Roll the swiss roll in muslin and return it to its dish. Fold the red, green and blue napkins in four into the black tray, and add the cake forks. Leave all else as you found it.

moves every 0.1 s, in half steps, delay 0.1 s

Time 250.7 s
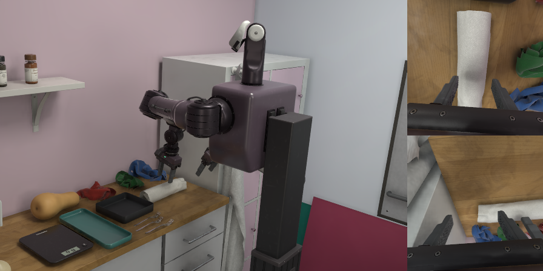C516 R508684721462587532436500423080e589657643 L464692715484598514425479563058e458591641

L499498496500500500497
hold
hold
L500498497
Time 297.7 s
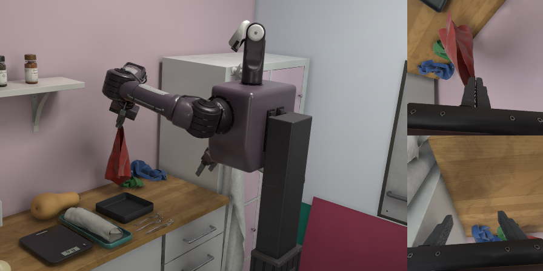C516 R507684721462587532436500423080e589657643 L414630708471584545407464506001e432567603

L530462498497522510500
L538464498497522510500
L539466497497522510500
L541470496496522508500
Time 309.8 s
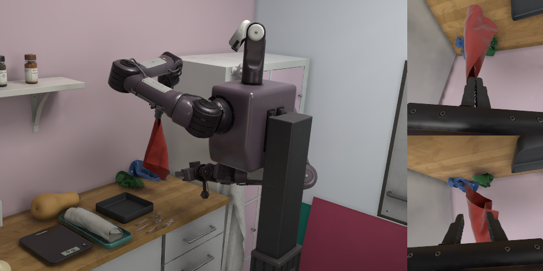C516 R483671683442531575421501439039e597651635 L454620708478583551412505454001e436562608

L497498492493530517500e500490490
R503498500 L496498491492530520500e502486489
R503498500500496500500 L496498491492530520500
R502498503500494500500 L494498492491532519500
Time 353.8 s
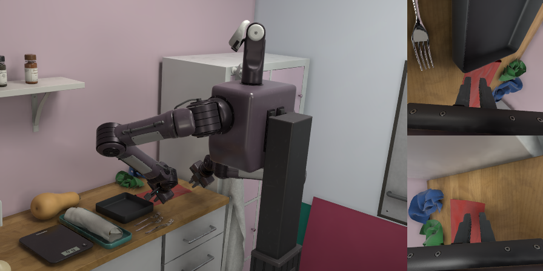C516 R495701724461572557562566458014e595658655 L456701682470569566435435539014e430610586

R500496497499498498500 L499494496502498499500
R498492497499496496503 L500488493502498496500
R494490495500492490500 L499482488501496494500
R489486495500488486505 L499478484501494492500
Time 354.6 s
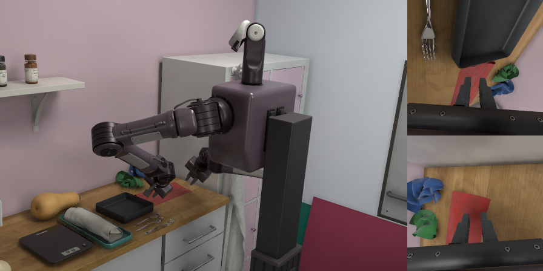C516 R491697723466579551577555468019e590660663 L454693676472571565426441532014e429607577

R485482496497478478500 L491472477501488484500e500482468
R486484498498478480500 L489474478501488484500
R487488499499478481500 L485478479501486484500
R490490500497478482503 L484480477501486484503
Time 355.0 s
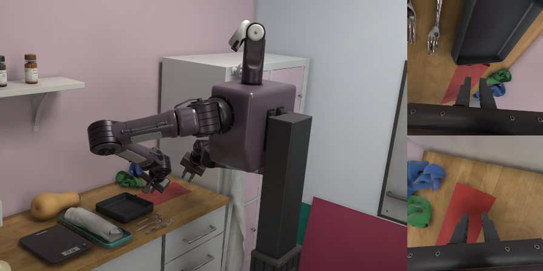C516 R488693722471585544590540481023e584660677 L451687671475573563416450524014e428603568

R492494503497478485500 L481482477501484484500
R493500505496478488500 L477482474502482482500
R493502505495478489500 L473480472501480480500
R495502506495476489503 L470480472499478478500
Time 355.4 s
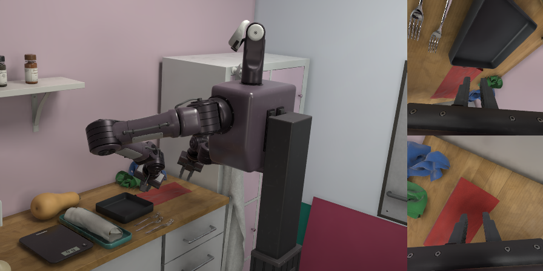C516 R485693723474589537595530497026e580659682 L446683666477576561408462512017e430600560

R494504509496474491500 L468482471501476477500
R494506512496474491500 L466482473503474476503
R496506512495472489500 L465480471502474474500
R496504515495470489503e478504479 L464482469502474474500
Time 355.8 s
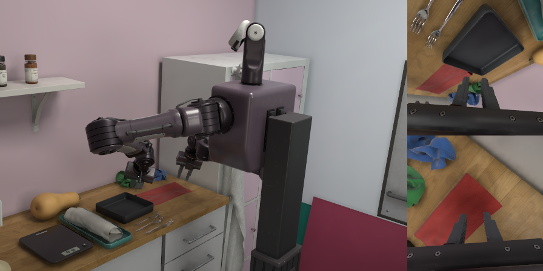C516 R484694725475592529596522515029e576661676 L439679660480579558402480493020e432597551

R496508515495470489500 L464482469500474476500
R499508513496470491500 L462482470500474476503
R498506514494470492500 L462484470502472474500
R497508517496472491503 L462484470502472474500
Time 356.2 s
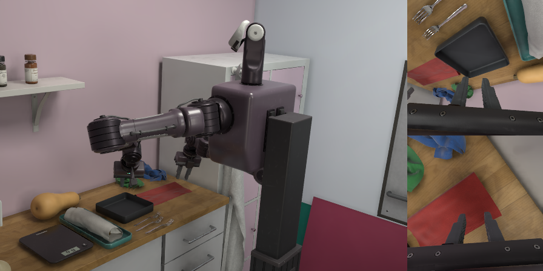C516 R482696728477595519592515536032e571661672 L430676653484582555404499473023e435593544

R497508517496472491500 L463482472501474477500
R499508516494472492500 L464484474501474477500
R500508514494472492500 L468486476501476477500
R499506516497474492503 L470486475499478478503
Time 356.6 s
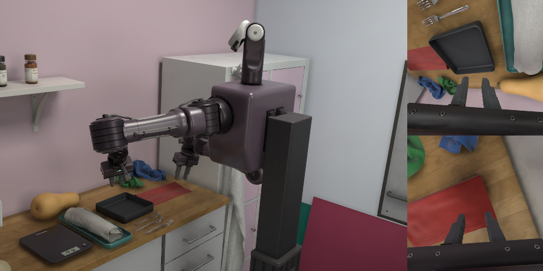C516 R481698732481598511583510555035e563661671 L421672646488584553413517454023e438591539

R500506514497476492500 L472486478501478480500e502490496
R502506513497478495500 L473488480500480483504e502492496
R501506512497482495500 L476490483500484486500e500494497
R501504509497484495503 L481492484501484487506
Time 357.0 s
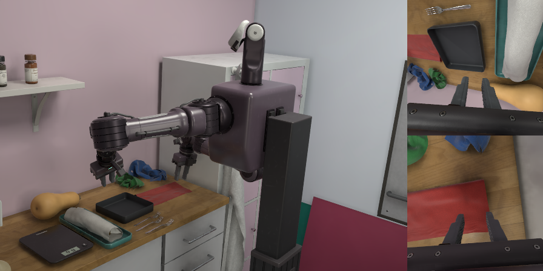C516 R481700735484599505572508569038e557660673 L414670641493585552425529441024e439590536

R501502509498486497500 L484492487501486487500
R503504508498488497500 L488492489500490490500
R502502506499492498500 L493494493501494494500
R502500503499496498500 L498496497500496497500
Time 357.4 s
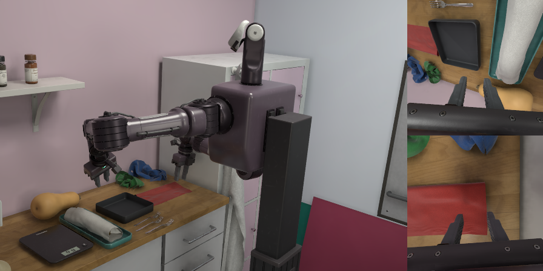C516 R480701737487599502565507576041e554658675 L410669639495585552433536435029e440589535

hold
R504498502500500500503 L503498500
hold
hold
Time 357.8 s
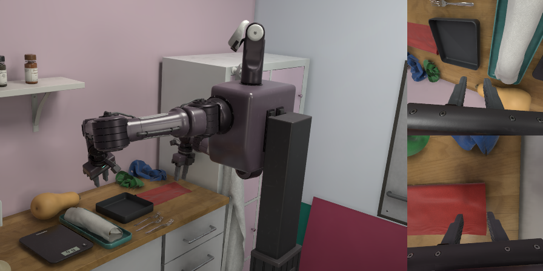C516 R481701737488599501564507577041e553658675 L410668638495585552435537434029e440589535

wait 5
R503500500
L506498501
hold
R504500499
hold
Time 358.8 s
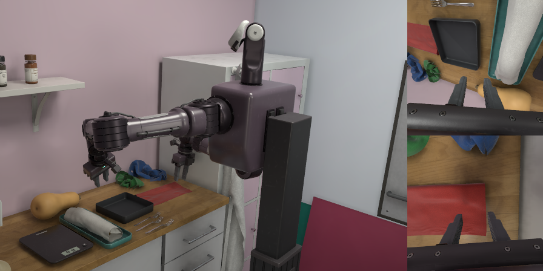C516 R480701737488599501564507577044e553658675 L410669639495585552434537434029e440589535

hold
R503502500
R503506500
R506512501
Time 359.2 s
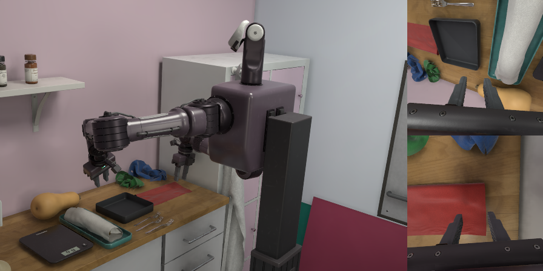C516 R481701737488599501564507577044e553658675 L410669639495585552434537434029e440589535

R507518500
R506520501
R506522501
R506522501
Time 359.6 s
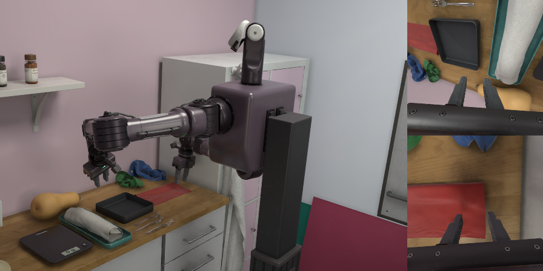C516 R481705738488599501564507577044e554658675 L410669639495585552434537434029e440589535

R504522499
R504516499e500498510
R504512499e499498513
R503508500e498498511 L503498500
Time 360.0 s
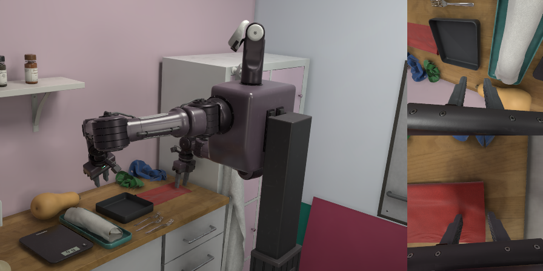C516 R482710737488599501564507577044e555659676 L410669639495585552434537434029e440589535

R503506500e499498508
R503506500e499498508
R503504500e499498508
R503504500e497498507
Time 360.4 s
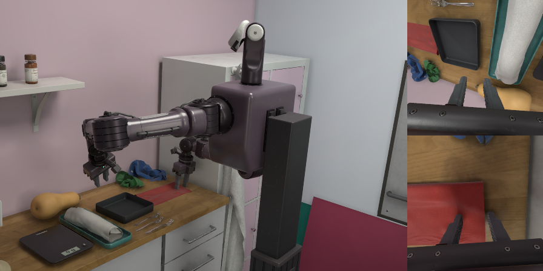C516 R482711738488599502564506577044e555658678 L410668639495585552434537434029e440589535

Re497498507
hold
hold
hold
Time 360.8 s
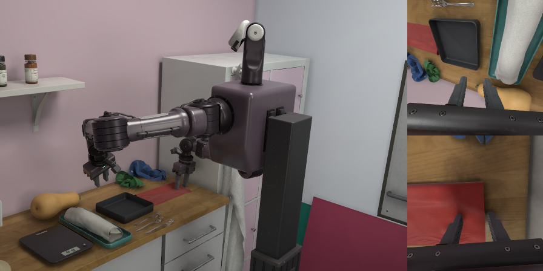C516 R482711738488599502564506577044e555658678 L410668638495585552434537434029e440589535

R503504500498500501495
hold
hold
R502504499
hold
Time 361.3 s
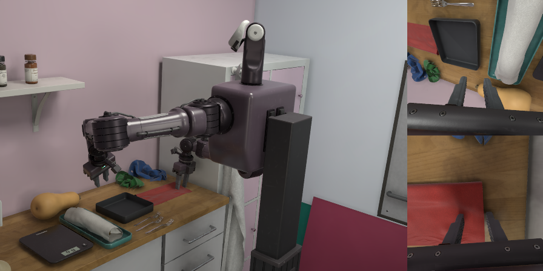C516 R482711738488599501564506577039e555658678 L410668639495585552434537434029e440589535

hold
R500504497500500503496
hold
R499504496498500501495e497498510
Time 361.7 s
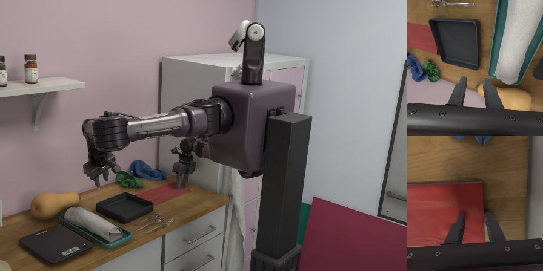C516 R482711738488599502564506576035e555658678 L410668639495585552434537434029e440589535

R498504494e496498512
R497504492498498501494
R496502491
R495502489498500501495
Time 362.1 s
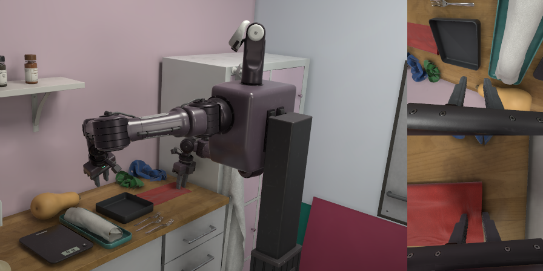C516 R482712738488599502564506577025e555658679 L410668639495585552434536434029e440589535

R496502491
R497502492498500501496
R497502492
R497500492498500501495
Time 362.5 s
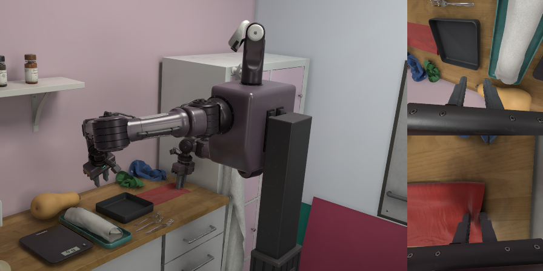C516 R481712736488599502564506577017e555658679 L410668639495585552434537434029e440589535

R497500492
R498500497501500502495
R498500497
R500500497500500500497
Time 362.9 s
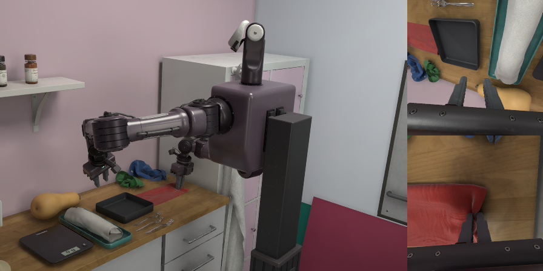C516 R479712735488599502564506577006e555658678 L410669638495585552434537434029e440589535

R499500496
hold
R500500497
hold
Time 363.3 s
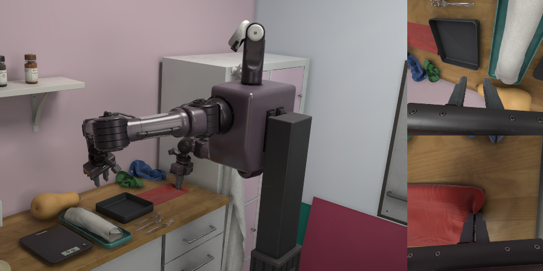C516 R479711734488599502564506577002e555658678 L410668639495585552434537434029e440589535

hold
R502500499
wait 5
R502498499
R500494497
R500486497502500499500
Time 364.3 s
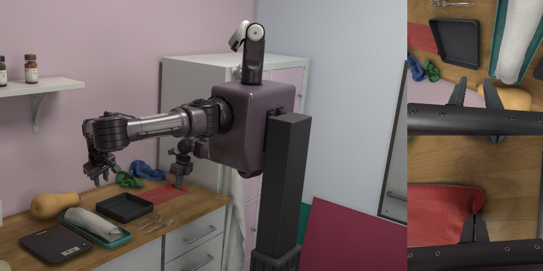C516 R479711734488599502564506577002e555658678 L410668639495585552434537434029e440589535

R498480497504500499500
R497476495506500498500
R498476494505500497500
R495476493505500497500
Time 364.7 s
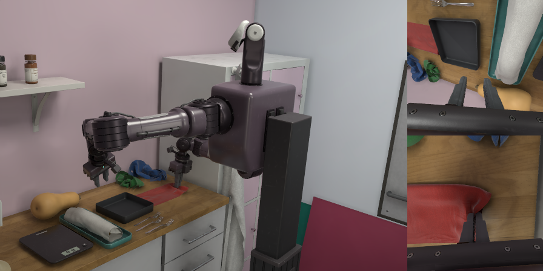C516 R478708733489599504564504577002e555658678 L410669639495585552434537434029e440589535

R494478492506500498500
R494480492506500498500
R494482492506502498500
R493480490506502498500
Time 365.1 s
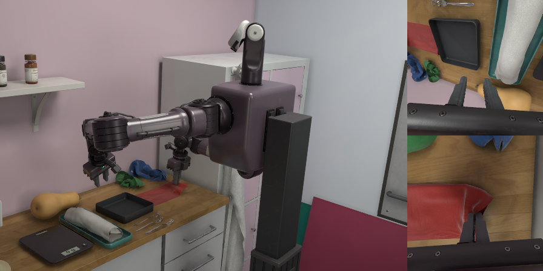C516 R476703731491599509564499577002e555658679 L410669639495585552434537434029e440589535

R491480487505500497500
R490480485505500497500
R489480484508500497500
R487480482508500497500
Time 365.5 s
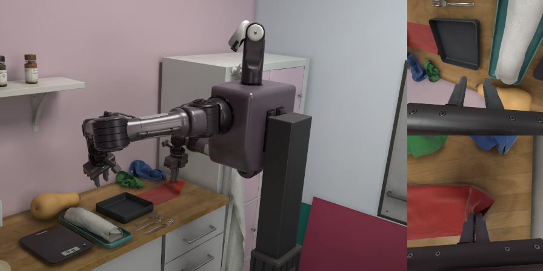C516 R474699728494599513565494576002e554658680 L410668639495585552434537434029e440589535

R487482482508500497500
R486484483508500497500
R485486481508500497500
R485490481508500497500
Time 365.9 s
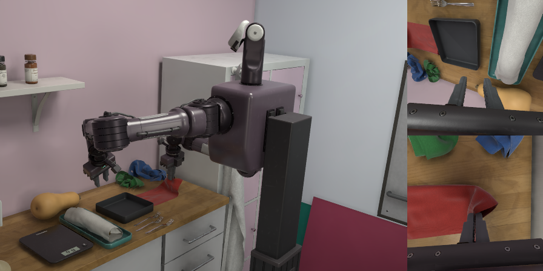C516 R469695724496598520564487575002e553657683 L410668639495585552434537434029e440589535

R486494480508502497500
R486496480508502497500
R483500480509500496500
R481500477509500496500
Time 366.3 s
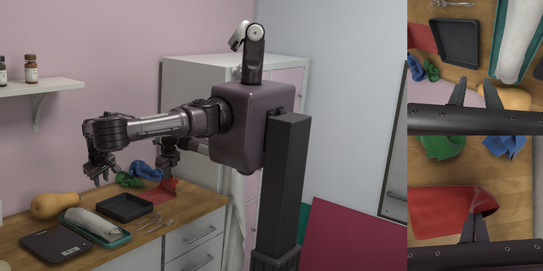C516 R466694720499597525565481574002e552656685 L410669639495585552434537434029e440589535

R480500475509500496500
R480500475512500496500
R480500475512500496500
R482500478509500496500
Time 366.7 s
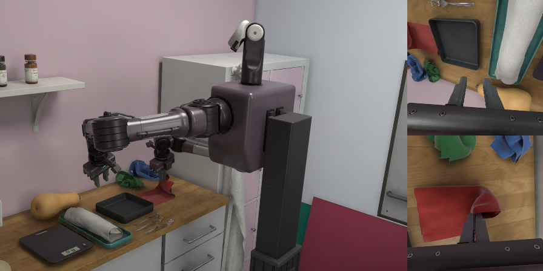C516 R461694715502594534564473572002e548653689 L410669639495585552434537434029e440589535

R485500481508500497500
R490500485506502498500
R494500492
R498498497502500499500
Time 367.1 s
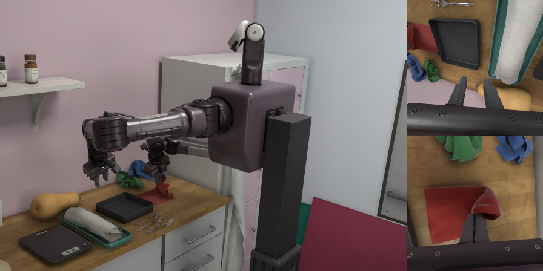C516 R457695711505592540564467570002e544651690 L410669639495585552434537434029e440589535

R502498499
hold
hold
hold
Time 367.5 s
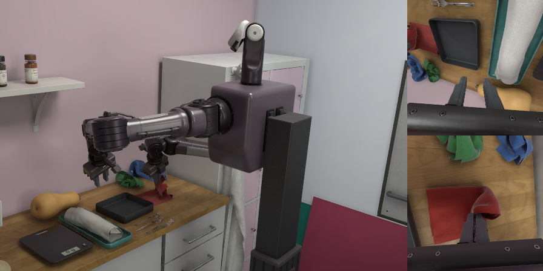C516 R456695710505591540563466569002e543651690 L410668639495585552434537434029e440589535

hold
R500502497
R498504494502498499500
R493506490505498497500
